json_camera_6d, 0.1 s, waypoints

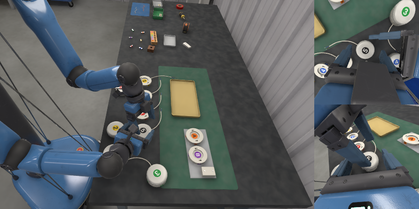R -66 98 772, 32 -36 88, 92 34 -20, 87. L -51 74 778, 19 78 60, -59 58 -56, 85. Camera 729, 8 -65 -76
{"right": {"position": [-0.066, 0.098, 0.772], "rotation": [0.229, -0.868, -0.441, 0.919, 0.342, -0.196], "gripper": 0.087}, "left": {"position": [-0.051, 0.074, 0.778], "rotation": [0.782, 0.249, -0.571, -0.593, 0.579, -0.560], "gripper": 0.085}}

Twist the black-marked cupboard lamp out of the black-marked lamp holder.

{"right": {"position": [-0.067, 0.110, 0.792], "rotation": [0.237, -0.869, -0.434, 0.917, 0.347, -0.196], "gripper": 0.087}, "left": {"position": [-0.052, 0.089, 0.796], "rotation": [0.788, 0.233, -0.569, -0.581, 0.585, -0.566], "gripper": 0.085}}
